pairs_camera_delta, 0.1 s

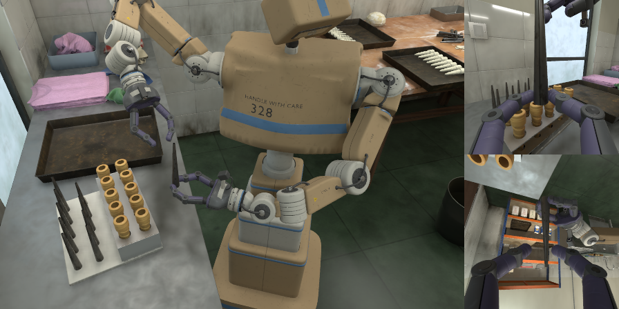R -181 -39 883, 44 89 -11, 82 -35 44, 27, tips 0 -22 146, 0 21 146. L -144 76 929, -95 -25 16, 29 -64 72, 14, tips 0 15 146, 0 -16 146. Base. Camera 863, 0 -77 -63

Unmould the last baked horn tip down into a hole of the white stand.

R: position x=+11 y=+6 z=-5 rotation rx=+0.8 ry=-0.9 rz=-0.3 grip=+1 thumb thumb_x=+0 thumb_y=+1 thumb_z=+0 index index_x=+0 index_y=+0 index_z=+0 | L: position x=+0 y=+1 z=-1 rotation rx=-0.1 ry=+0.0 rz=+0.0 grip=-14 thumb thumb_x=+0 thumb_y=-16 thumb_z=-8 index index_x=+0 index_y=+22 index_z=-10 | base forward=+0 left=+0 turn_left=+0.0
